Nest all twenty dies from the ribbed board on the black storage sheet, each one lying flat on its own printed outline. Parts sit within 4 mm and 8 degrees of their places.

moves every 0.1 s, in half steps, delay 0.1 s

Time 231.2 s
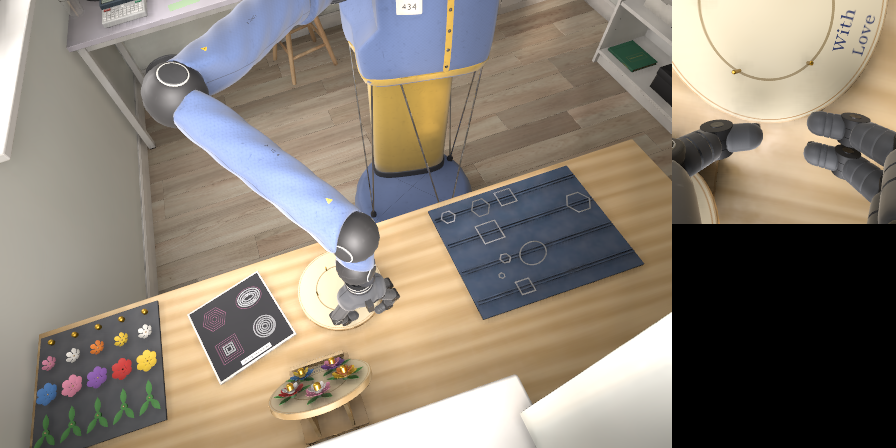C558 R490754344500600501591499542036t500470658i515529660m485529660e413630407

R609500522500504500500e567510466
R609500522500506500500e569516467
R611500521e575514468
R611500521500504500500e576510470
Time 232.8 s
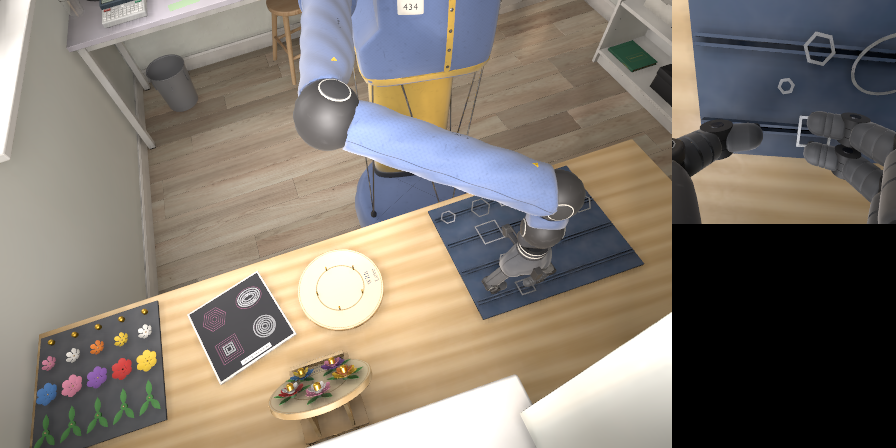C558 R579757359500600501596500529036t500470658i515529660m485529660e484634390

R525514507
R511512505
hold
hold
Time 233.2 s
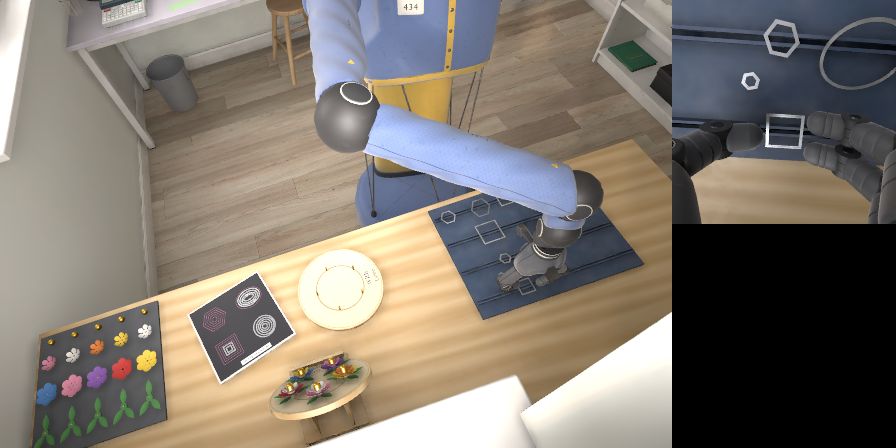C558 R584760359500600501596500528036t500470658i515529660m485529660e487636390

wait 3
R501498503
hold
hold
R501498503
hold
R501500503
R501506503
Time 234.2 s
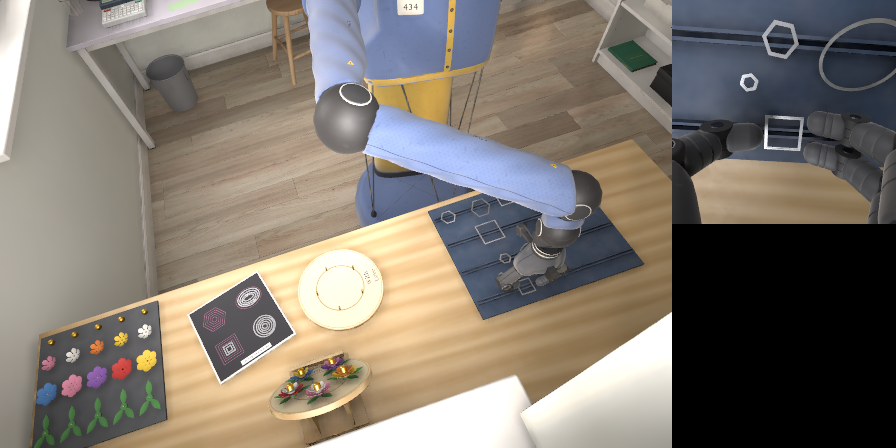C558 R584760360500600500596500528036t500470658i515529660m485529660e486636390

R503512503
R504512502
R502508501
hold
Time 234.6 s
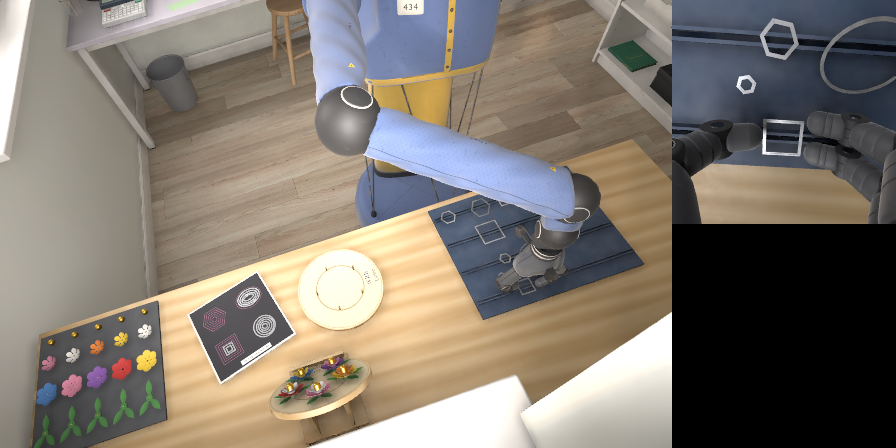C558 R584762360500600501596500528036t500470658i515529660m485529660e487638390

hold
Rt500506500i500496500m500496500
R501500503
Ri500496500m500496500
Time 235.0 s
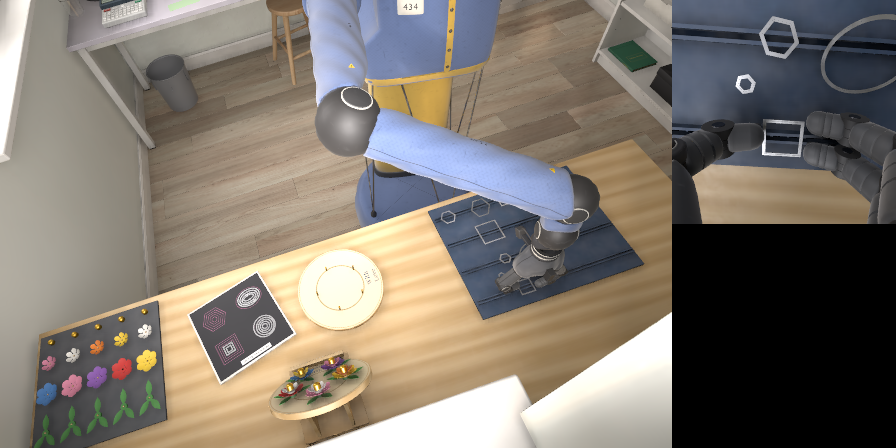C558 R584763360500600500596499528030t500474658i515527660m485527659e487638390

R501500503t500498500i500500501m500501500
Rt500500499i500499499m500499500
hold
hold
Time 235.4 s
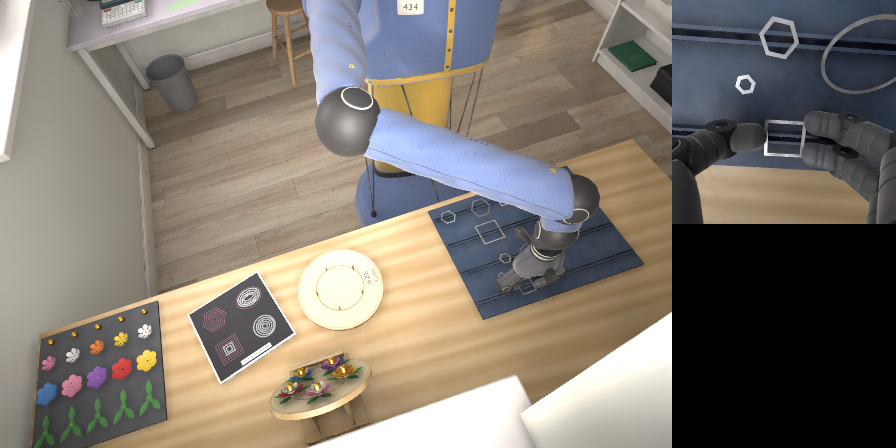C558 R584763360500600500596500528030t500473658i515526660m485527659e487638390

hold
hold
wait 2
R501490503
R501484503
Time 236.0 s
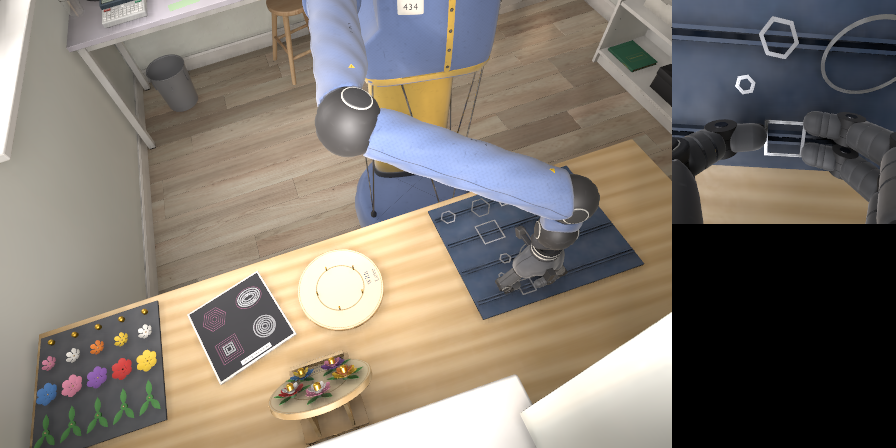C558 R584763360500600500596499528030t500473658i515526659m485527659e487637390

R502486501t500501500i500499500
hold
R501496503
Rm500499500
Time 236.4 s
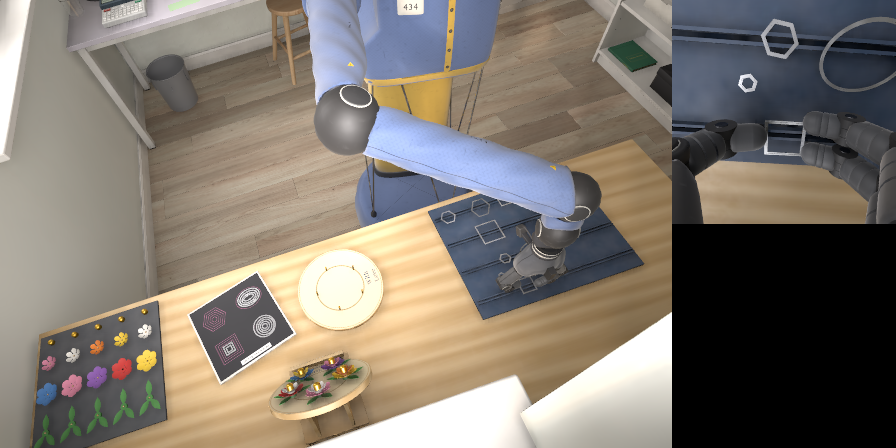C558 R584761360500600500596500528030t500474658i515525659m485527660e486637390

R499496502
R494488499
R481478498
R455476493
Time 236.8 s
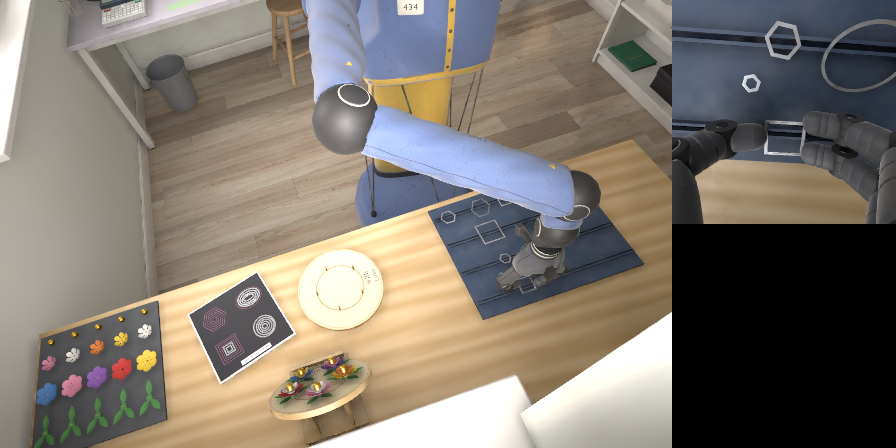C558 R582759360500600500596500528030t500474658i515525659m485527660e484635390

R426480489e430486500
R404484486500498500500e416484502
R396488483500494500500e408488505
R393492481e409492508
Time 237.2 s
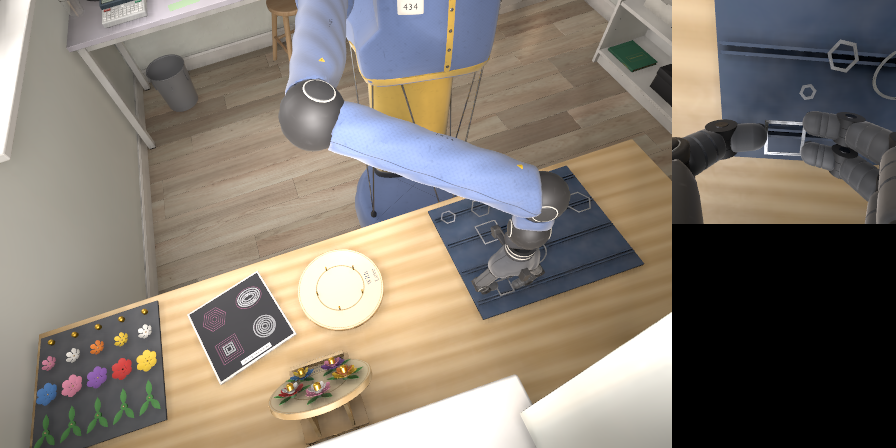C558 R563755356501600500595499530030t500474658i515525659m485527660e467631391

R394496484502496501500e412492511
R394496484502494501500e410490515
R394494484e411492518
R392492483500496500500m500498499e417490520
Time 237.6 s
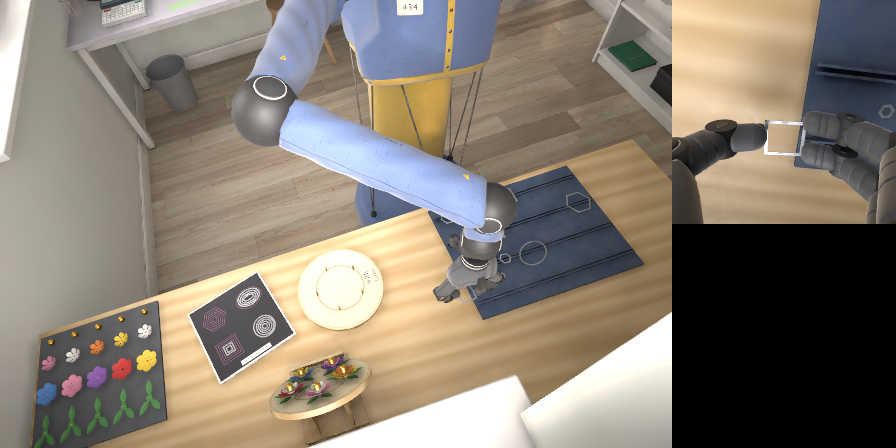C558 R540755353501600500594499533030t500474658i515525659m485527660e447629395

R392496483500494500500
R392496483
R394494484501496503500
R395494484501496503500e431492527
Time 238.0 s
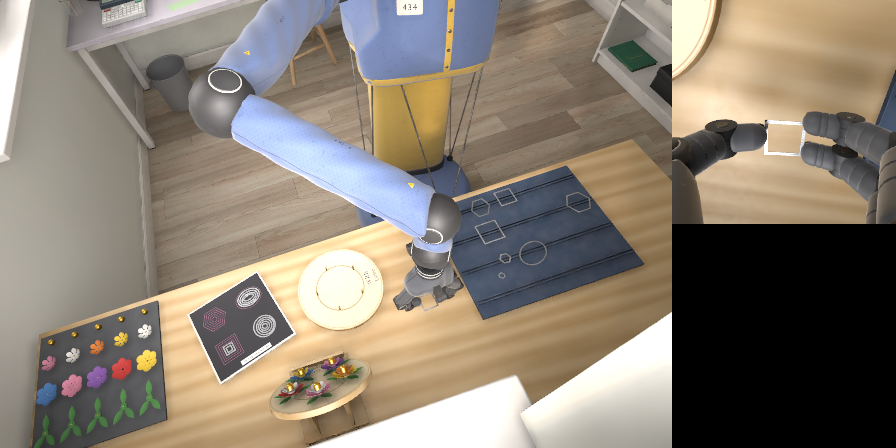C558 R519754349501600500593499536029t500474658i515525659m485526660e433627399

R394494482499494502500e432490529
R394494482e432494531
R393496485502496501500e433500532
R392494483502496501500e438502532
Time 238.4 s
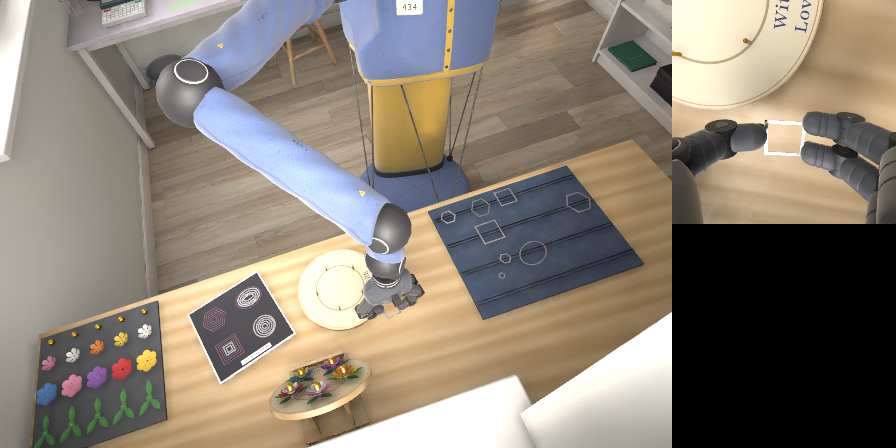C558 R496754346501600500592499540029t500474658i515525659m485526660e418625406

R392496483499494502500e442502531
R392496483e447500531
R394496484499496502500e449500532
R392496483500496500500e454502530
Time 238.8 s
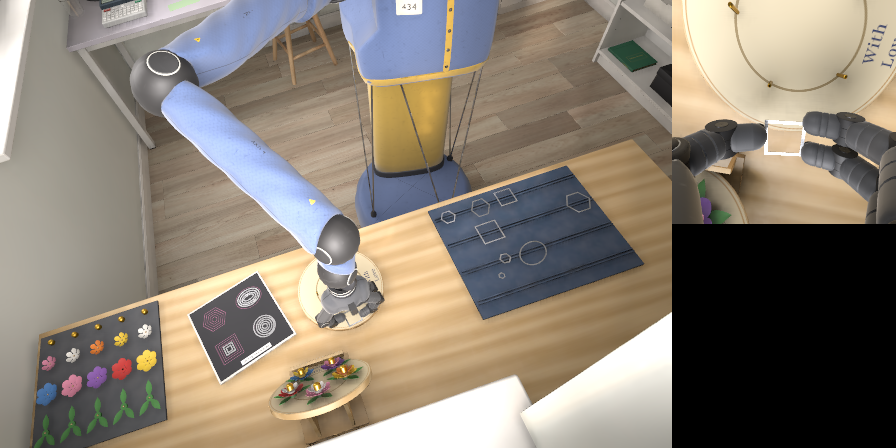C558 R470754341501600501590499543029t500474658i515525659m485526660e402624415

R392498483500494500500e457504529
R394496484e458502530
R394498484499496502500e465504526
R394500482499494502500e467506525
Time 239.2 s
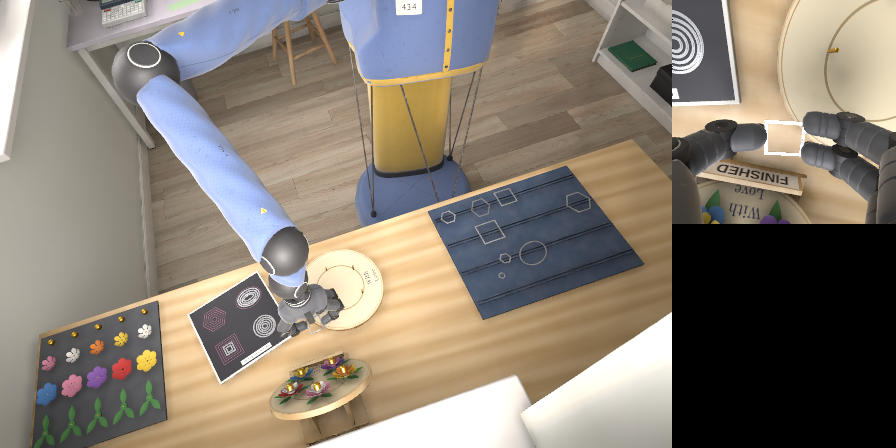C558 R446754337501600501589499546029t500474658i515525659m485526660e392624422

R392502483e471510522
R394502484499496502500
R394502484499496502500e472530518
R394504484499496502500e472538518
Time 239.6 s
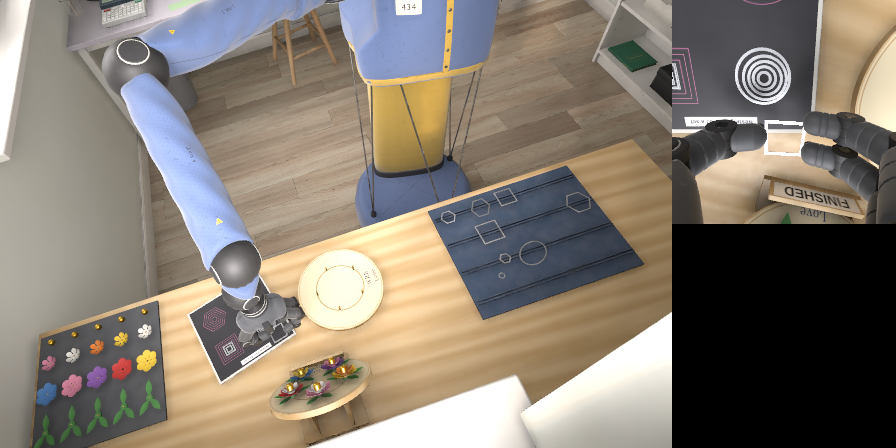C558 R426755334501600501587499549029t500474658i515525659m485526660e387625426

R394506484499496502500e481526513
R402508483499494502500e494514504
R414512486499494502500e498518499
R432520490e502522495
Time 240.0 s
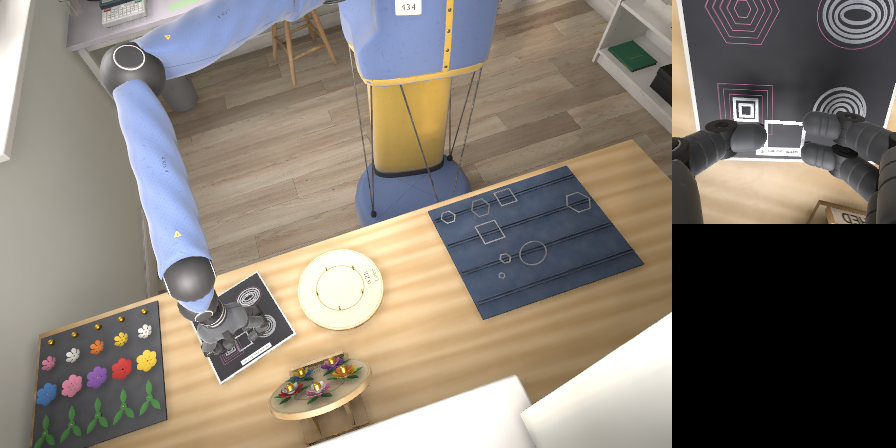C558 R401757330501600501585499553029t500474658i515525659m485526660e382630430

R452526494499498502500e503532493
R475526498e500538496
R493522501e499534497
R501510503e502520496
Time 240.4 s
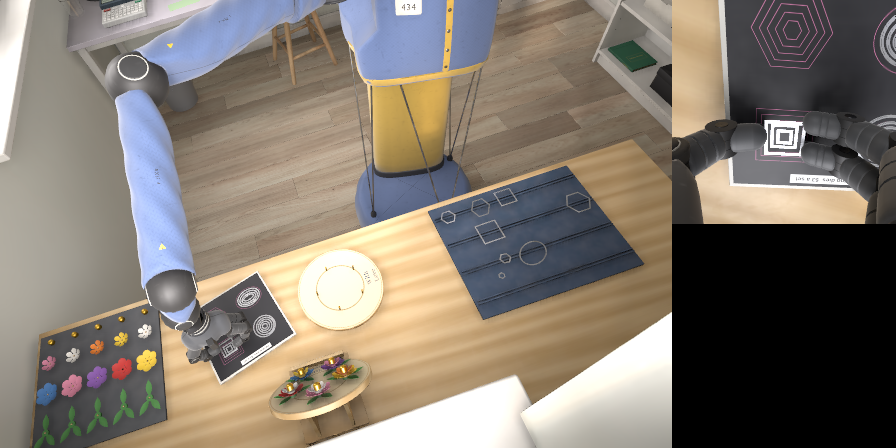C558 R394763329500600501584499554029t500474658i515525659m485526660e381636430

hold
Rt500501500m500499500
hold
hold
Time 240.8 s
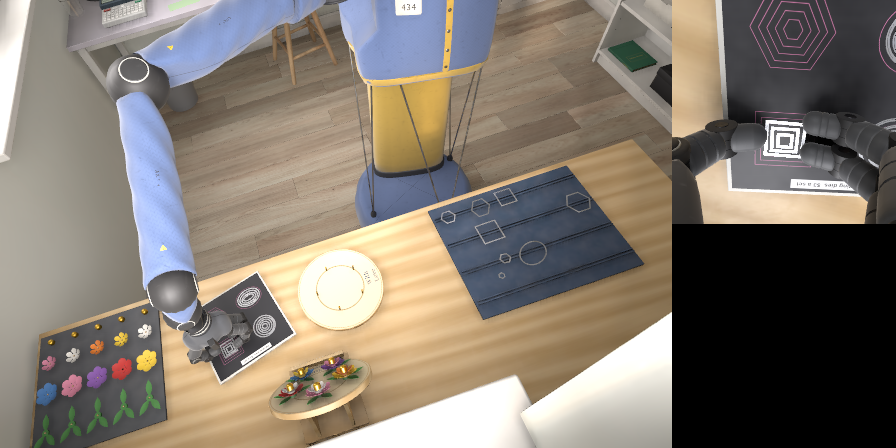C558 R394764329500600500584500554029t500474658i515525659m485526660e381636430

Ri500499500
hold
R504494502
hold
Rt500502499
R502496501
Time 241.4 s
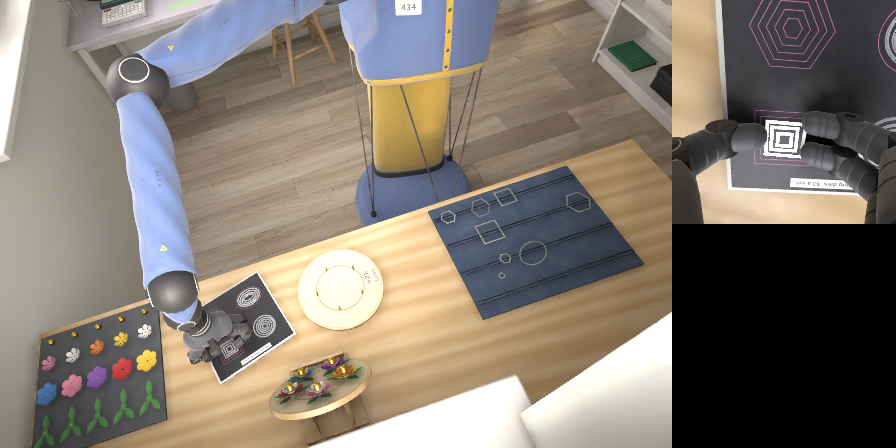C558 R395764329500600501584500554029t500474658i515525659m485526660e381636430

hold
R502498501500498500500
R502498501500494500500t500501500m500498500
R502498501500494500500
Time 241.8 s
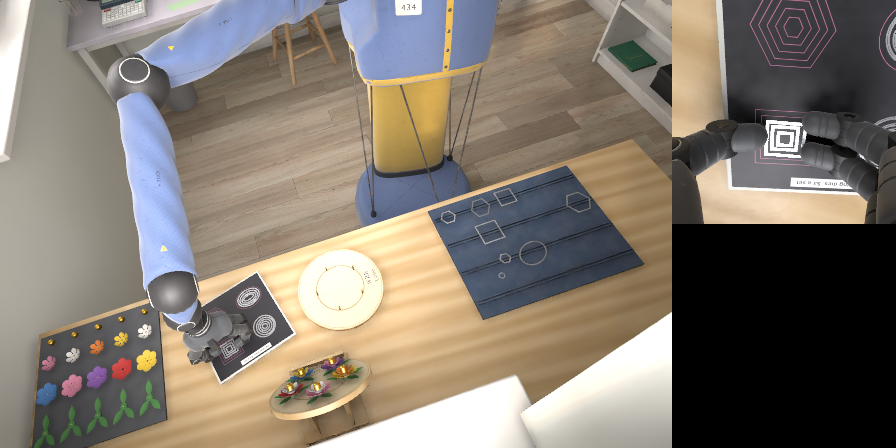C558 R395764329500600501584499555028t500474658i515525660m485526660e382636430

R502496501500496500500
hold
hold
hold
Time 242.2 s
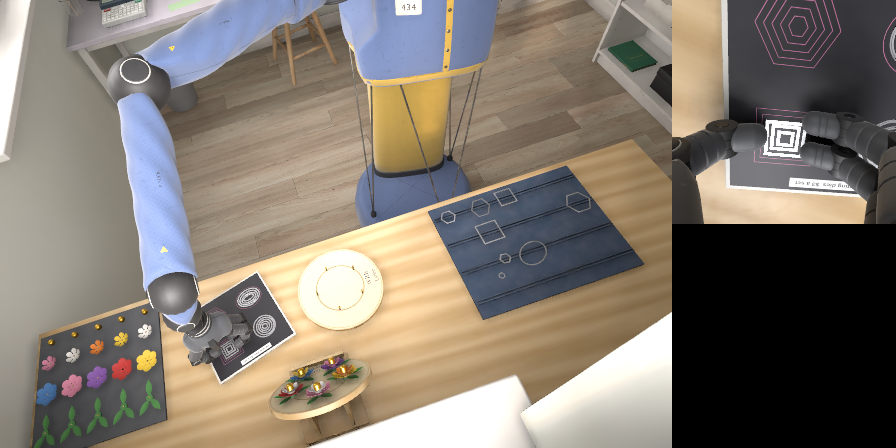C558 R395764328500600501582499557028t500474658i515524659m485525660e382636429

Rt500500499m500501500
R501498503t500498500i500501500m500502500
Rt500497500i500503500m500504500
Rt500496500i500504500m500505500
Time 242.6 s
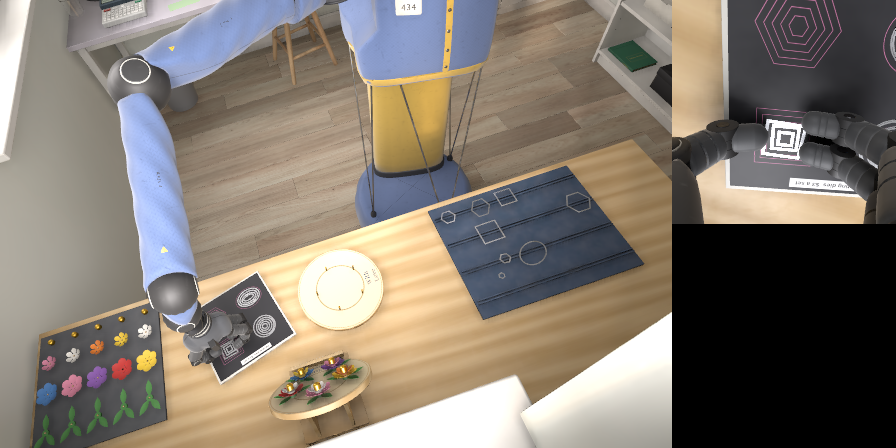C558 R395764328500600501582499557028t500474658i515525659m485525660e382636429

hold
Rt500497501m500503501
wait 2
Rm500502501
R502496501
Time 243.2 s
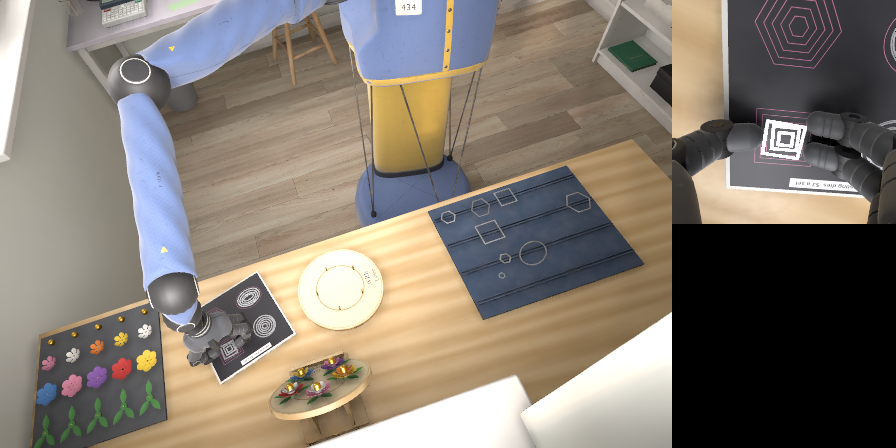C558 R395764328500600501582499557036t500470658i515528660m485529660e382636429

Rt500499501
R504494502
R503488503
R501484503m500500501
Rm500499500
Rt500500499
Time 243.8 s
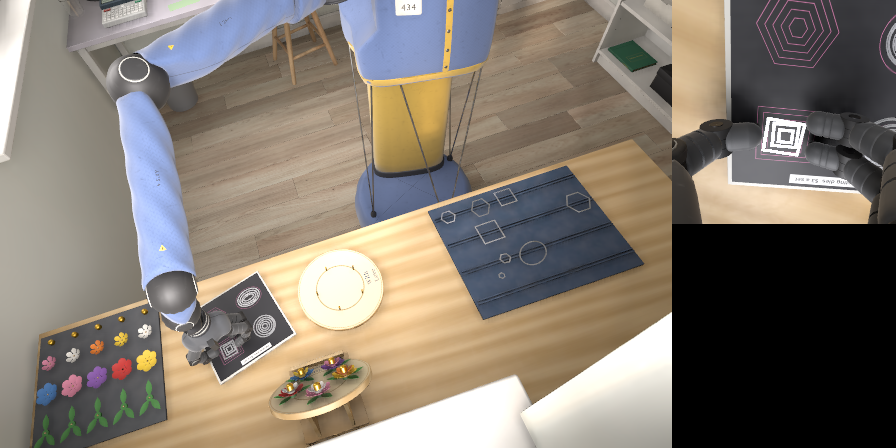C558 R395762328500600501582499557037t500469659i515528660m485530661e382635430

Ri500501500
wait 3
R503494503498502499500
R502490501498516499500
R501488503500532500500
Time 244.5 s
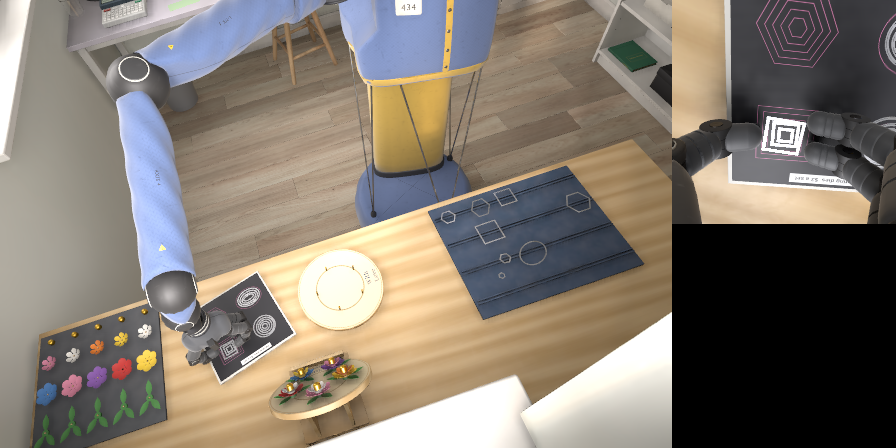C558 R395762328501600500583499555037t500469658i515529660m485530661e381636430

R501488503500552500500
R501488503499568502500
R501486503501576503500
R504484502500576500500e504514495
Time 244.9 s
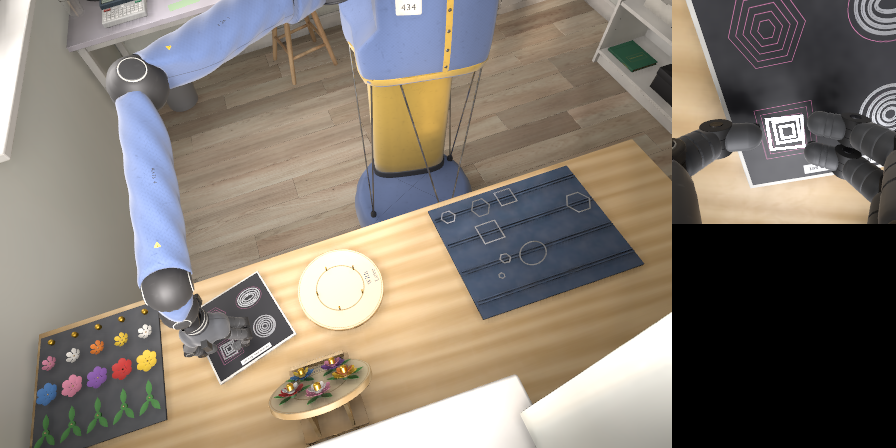C558 R394760328500600500599500517037t500469658i515529660m485530661e380638431

R504488500500574500500
R505490498499576502500
R508494497499576502500
R508496497500576500500e515504487
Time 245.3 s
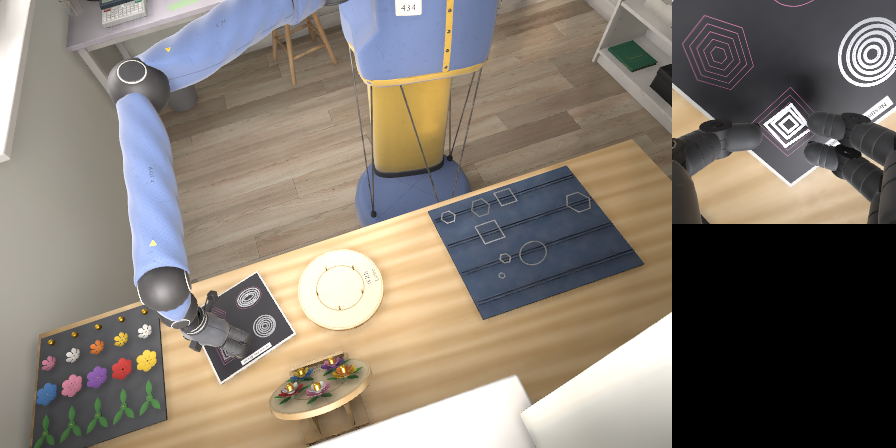C558 R395759328500600500592500461037t500469658i515529660m485530661e379641432

R505500498500576500500
R505498498500574500500e514508489
R501504503500560500500
R502498501499542502500
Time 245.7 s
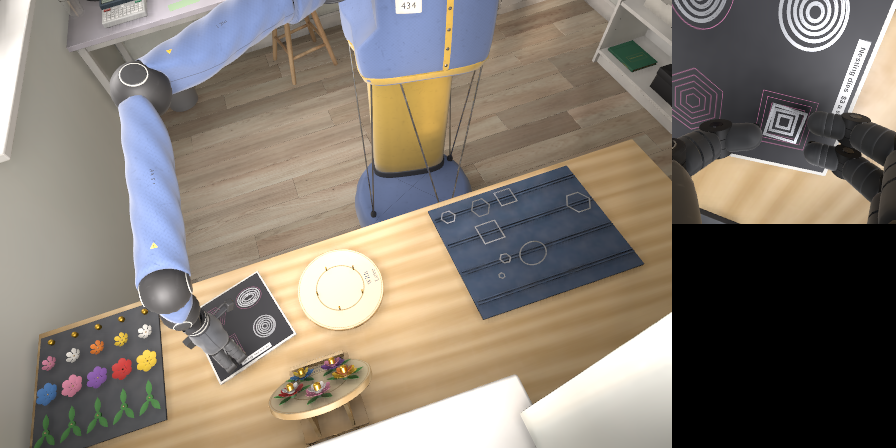C558 R396759327500600500559500419037t500469658i515529660m485530661e380641431

R501498503500524500500
R504498502500508500500
hold
hold
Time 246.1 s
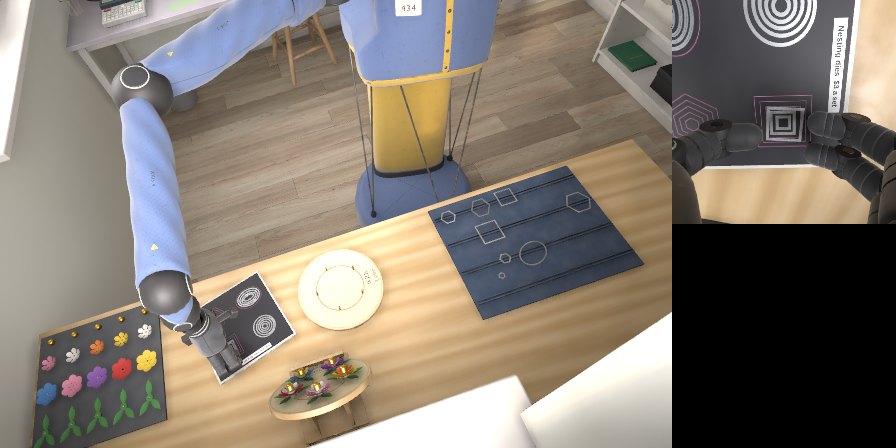C558 R396760327500600500546500411037t500469658i515529660m485530661e380642431

R501504503
R501512503
R502514501
R502512501
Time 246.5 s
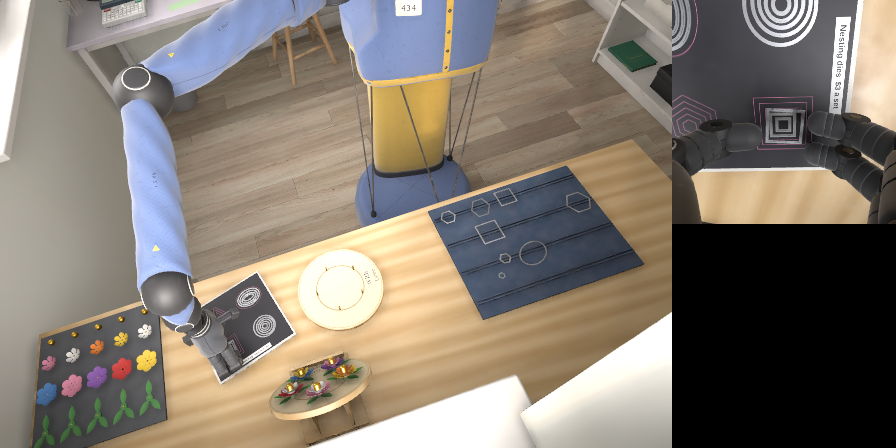C558 R396762327500600500546500411037t500469658i515529660m485530661e380644430

R501508503
R501504503
R501500503
hold
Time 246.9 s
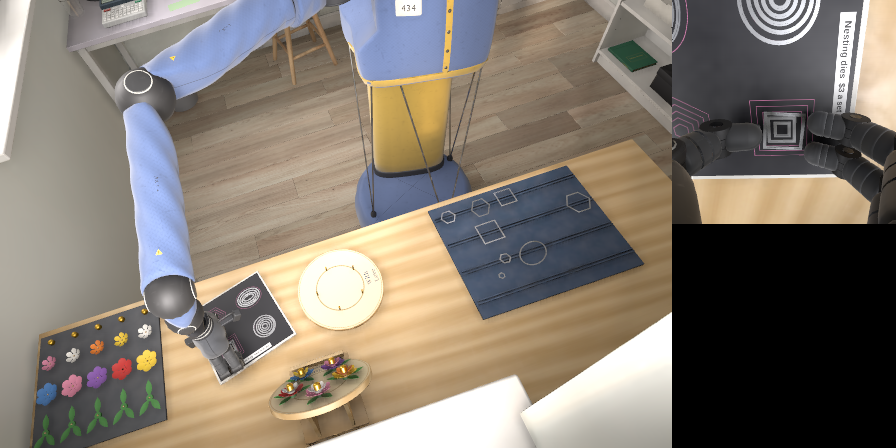C558 R396764326500600500546500411037t500469658i515529660m485529660e381644430

hold
Rt500505500i500492500m500495500
Ri500491500
Ri500496500m500495500
R503498503t500498500i500501500m500495500
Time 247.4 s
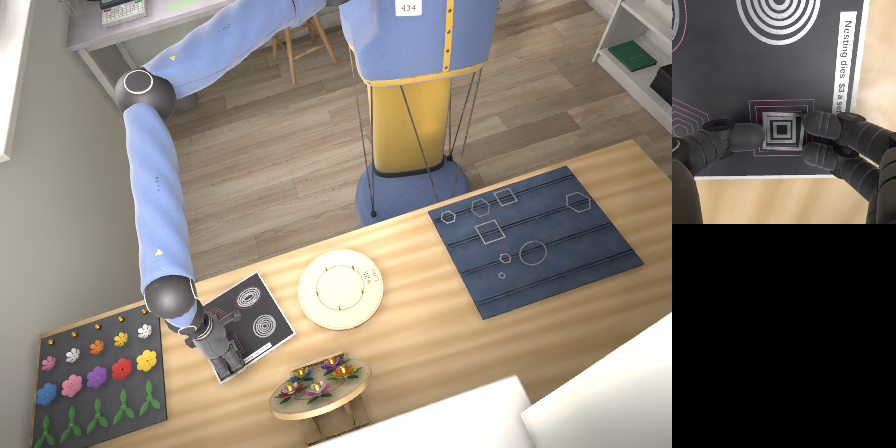C558 R396764326500600500546500411031t500472659i515525660m485526660e380645430

Rt500498500i500499500m500499500
Rt500501499i500497499m500499499
Rt500503499m500499499
Ri500497499
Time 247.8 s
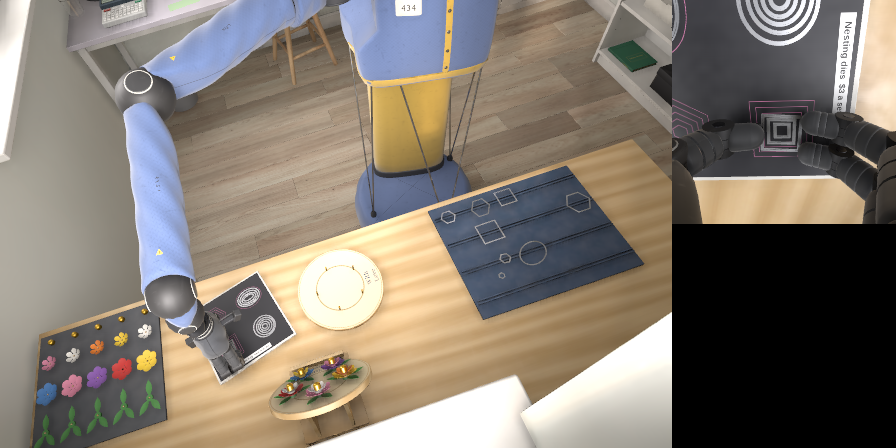C558 R396764327500600500546500411029t500472658i515523660m485524659e380645430

hold
hold
R501492503m500498500
R501484503
R502480501
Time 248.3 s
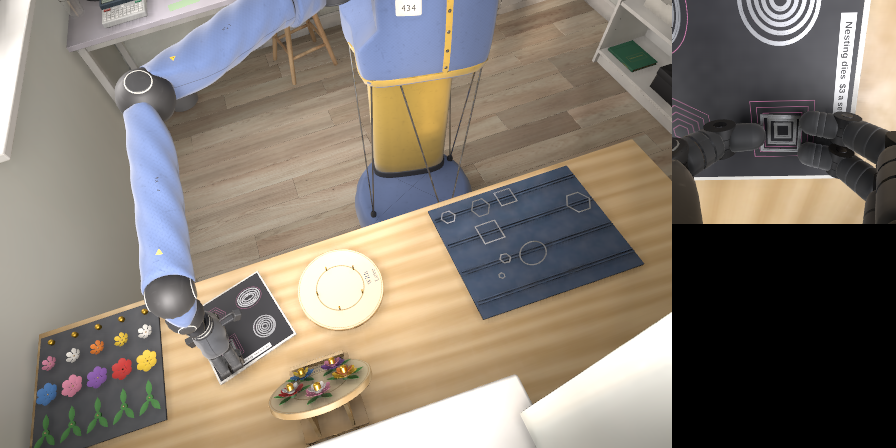C558 R396763327500600500546500411028t500472659i515523660m485523660e380644430

hold
hold
hold
hold
hold
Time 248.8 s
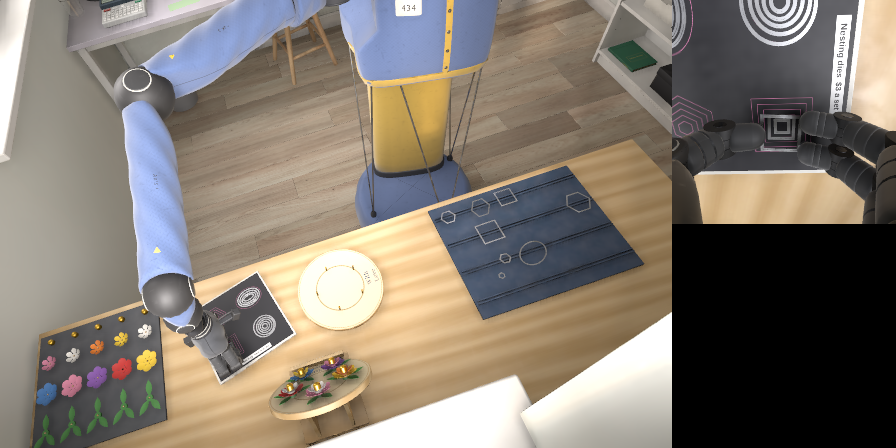C558 R396762326500600500546500411028t500472659i515523660m485523660e380644430

R501494503500498500500
R501492503500484500500
R503492503500468500500
R503492503500450500500e506490492
R502492505500436500500e505486493
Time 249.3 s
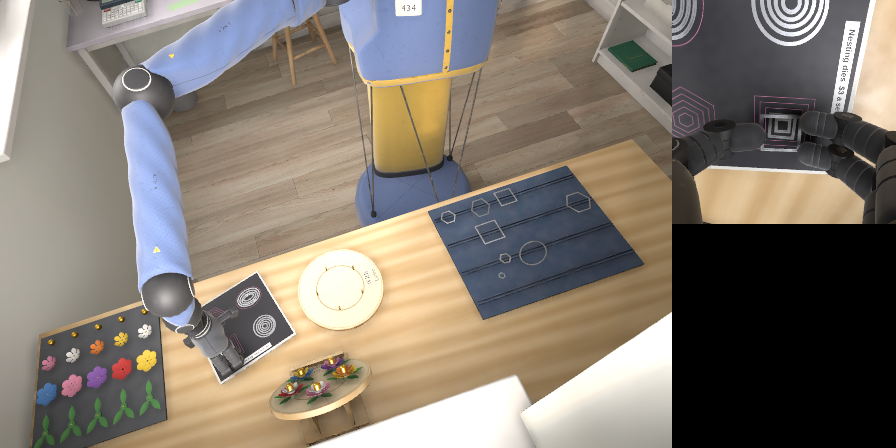C558 R396762327500600500560500420028t500472659i515523660m485523660e380642430

R504494506500428500500e508486492
R505500509500428500500
R502502505500426500500
R500504504501428498500
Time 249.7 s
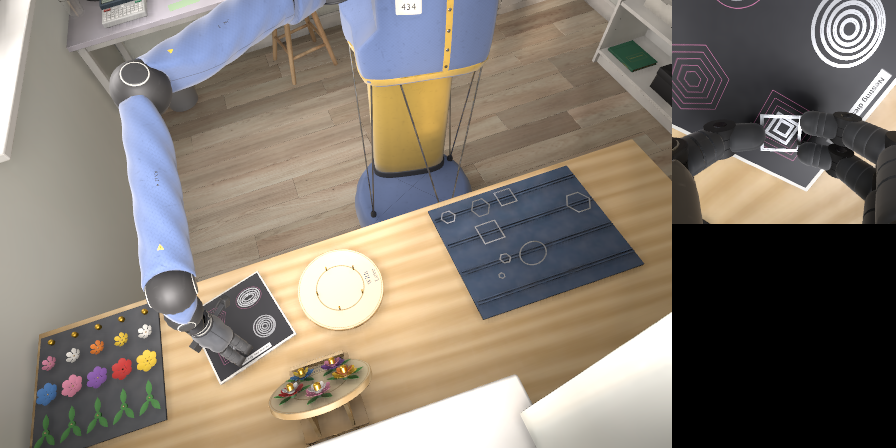C558 R396761327500600500589500455028t500472659i515523660m485523660e381639430

R501504503501428498500e515492487
R501502503500428500500
R503500503498428499500
R504500502498430499500
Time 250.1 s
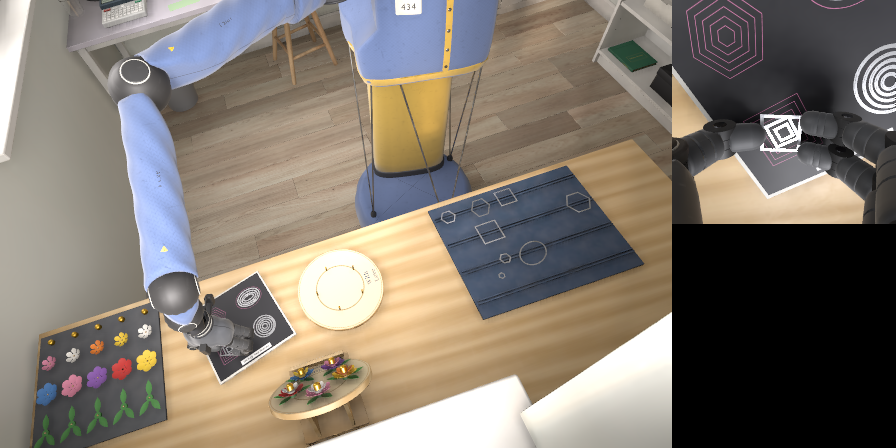C558 R396763328500600500599500514028t500472659i515523660m485523660e382636429

R501500503500442500500
R502500501500458500500e509514491
R502498501500478500500
hold
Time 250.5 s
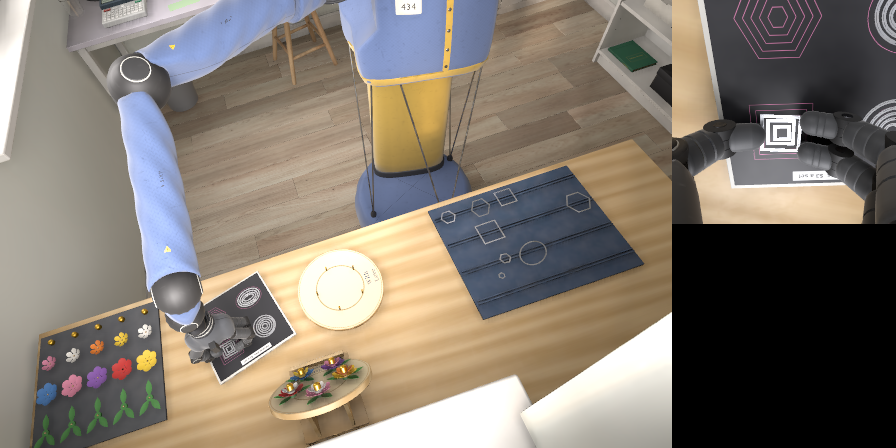C558 R396764328500600500588500548028t500472659i515523660m485523660e383635429

R503496503
hold
hold
hold
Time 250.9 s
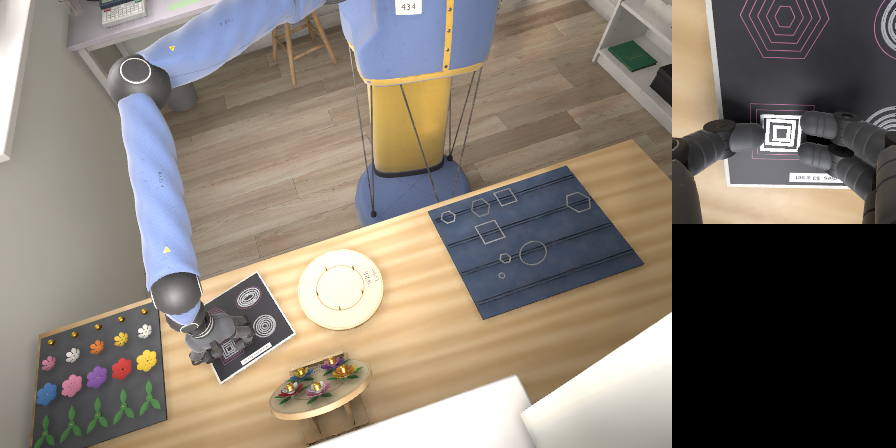C558 R396764328500600500586500551028t500472659i515523660m485523660e382636429

Ri500499500m500499500
Rt500501500i500499500m500499500
Rt500498500i500502500m500502500
Rt500497500i500503500m500503500
R501498503t500495500i500505500m500505500
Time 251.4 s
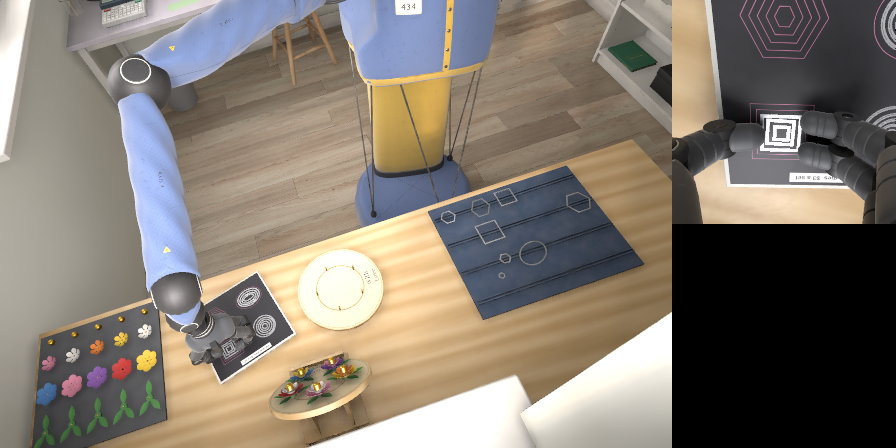C558 R396764328500600500586500551031t500471659i515524660m485525660e382636429

hold
Rt500497500i500502500
hold
R502496501500498500500
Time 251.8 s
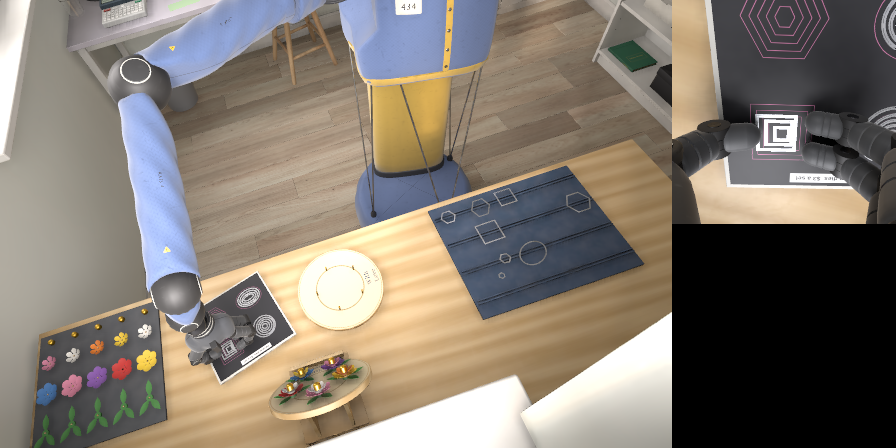C558 R396764328500600500586500551037t500468658i515527660m485527660e382636429

Rt500499501
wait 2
R503494503
hold
R501492503
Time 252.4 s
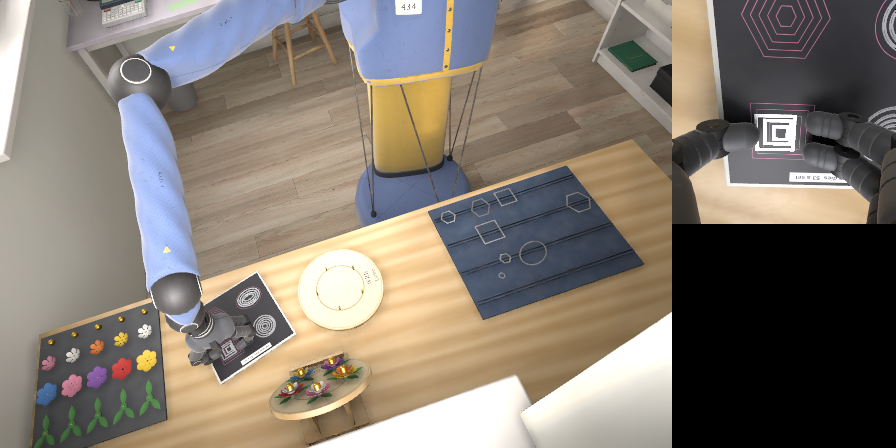C558 R396764328500600500586500552038t500467659i515527660m485528660e382636429

R501486503
R501484503
hold
Rt500502500i500501500
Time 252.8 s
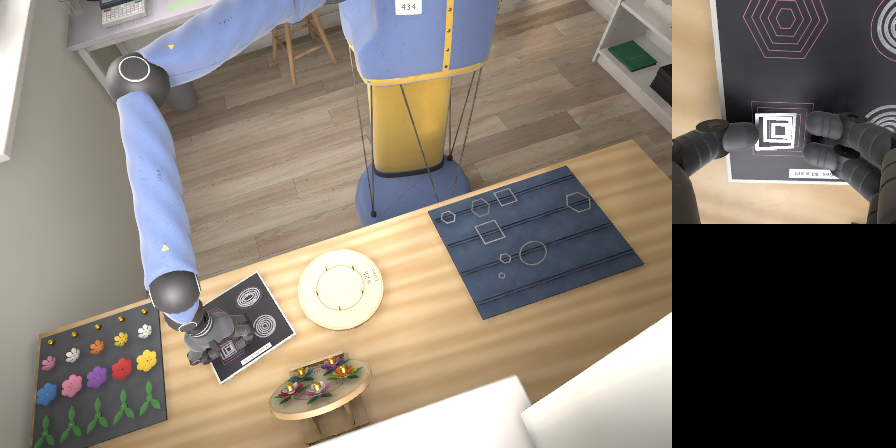C558 R396762328500600500586500552038t500467659i515527660m485528660e382635429

Ri500502500m500501500
hold
hold
hold
